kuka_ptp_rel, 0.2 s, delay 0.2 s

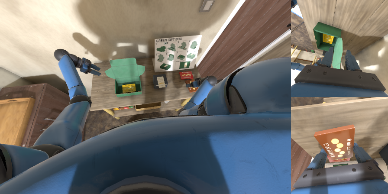R joints 55 8 92 19 -85 -51, 402 -552 856, 41 -2 -91, 5 100 0, 84. L joints 11 41 66 36 -111 -89, 644 204 1019, -2 -56 -83, 100 -1 -2, 40. Torso joints 734. Base. Head -16 67. Camera 87 -17 1635, 37 -11 -92, -28 -96 0

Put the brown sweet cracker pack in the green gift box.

R: PTP_REL {A1 -4.98, A2 -2.86, A3 7.86, A4 0.48, A5 -5.32, A6 -0.20}
R: GRIP(77.6)
L: PTP_REL {A1 0.05, A2 0.02, A3 -0.05, A4 0.02, A5 0.00, A6 -0.05}
